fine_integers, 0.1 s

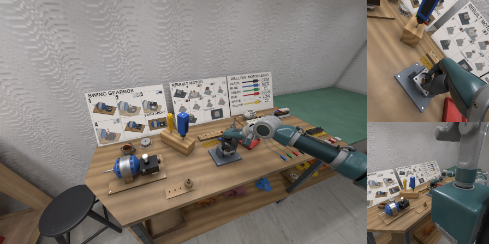R 516 -296 899, 2 2 -100, 85 53 3, 2, tips 16 34 124, 16 60 125, 6 44 68, -10 41 61, -21 40 55. Base. Head -9 36. Camera 139 -19 1363, 80 -12 -59, -16 -99 0
51601,-29635,89858,15211,27354,465,229,1563,3445,12441,1568,5960,12535,640,4388,6817,-954,4104,6107,-2115,4019,5478,0,0,0,-1568,6278

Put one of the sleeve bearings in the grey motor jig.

51701,-29722,89814,15215,27354,462,7,1593,3976,12264,1657,5583,12437,632,4375,6833,-963,4120,6102,-2068,4017,5510,3,-6,0,-1565,6282
